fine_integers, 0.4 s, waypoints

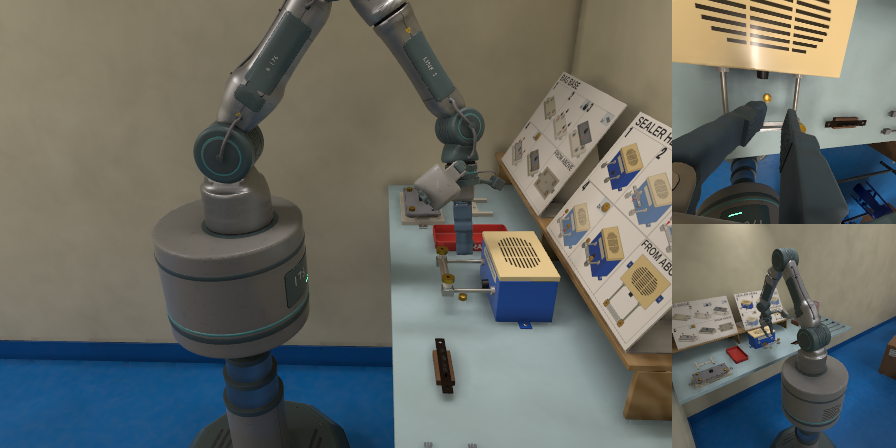R 530 8 128, 11 -25 -96, -4 -97 24, 23. Base. Camera 527 -956 644, -24 87 -43, 97 25 -5
52974,818,12787,28903,-402,1638,2318,0,0,0

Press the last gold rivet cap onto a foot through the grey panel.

53511,935,5413,28878,123,1866,2318,-1,-20,0
